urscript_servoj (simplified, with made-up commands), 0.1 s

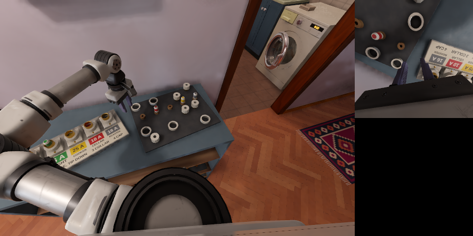R joints -77 97 91 105 83 88 88, 688 200 926, -1 0 -100, -89 45 1, 33. Torso joints 636. Base. Camera 244 -5 1419, 60 -4 -80, -6 -100 0
servoj([-1.3373, 1.7010, 1.5849, 1.8362, 1.4470, 1.5311, 1.5426])
rq_move(178)
set_torso([0.636])
set_base([0.000, 0.000, 0.0000])

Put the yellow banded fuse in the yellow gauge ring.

servoj([-1.2156, 1.7052, 1.5892, 1.8273, 1.4427, 1.5250, 1.4305])
